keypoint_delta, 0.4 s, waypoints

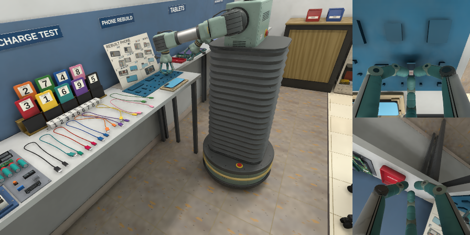R 58 451 1614, -54 76 35, -54 0 -84, 16, tips 0 -16 146, 13 8 146, -14 8 147. L -106 492 1384, 0 100 0, 5 0 100, 12, tips 0 14 132, 12 -7 132, -12 -7 132. Base. Camera 1310, -4 54 84, 100 8 0

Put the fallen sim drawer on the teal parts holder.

R500500500502500504498500497t500500501i500500500m500500500 L500502500500501489501501512t500498499i499504498m502501498 B500500500
